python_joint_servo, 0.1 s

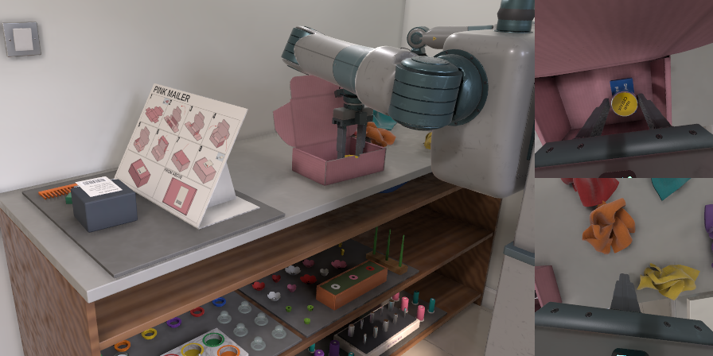R joints 101 63 -103 84 -85 87 -142, 622 -523 972, 0 0 -100, -29 -96 0, 0. L joints 95 -11 -112 70 -77 70 -107, 590 -181 874, 0 0 -100, -8 -100 0, 66. Torso joints 699. Base. Camera -431 998 1381, 72 -60 -35, -63 -78 2
right.servo_j([1.761, 1.101, -1.800, 1.473, -1.488, 1.517, -2.482])
right.gripper.move(0.000)
left.servo_j([1.662, -0.191, -1.950, 1.214, -1.339, 1.229, -1.875])
left.gripper.move(0.066)
torso.move(0.699)
base.move(0.000, 0.000, 0.000)

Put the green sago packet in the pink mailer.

right.servo_j([1.761, 1.101, -1.800, 1.474, -1.488, 1.517, -2.481])
left.servo_j([1.699, -0.182, -1.927, 1.231, -1.316, 1.255, -1.873])
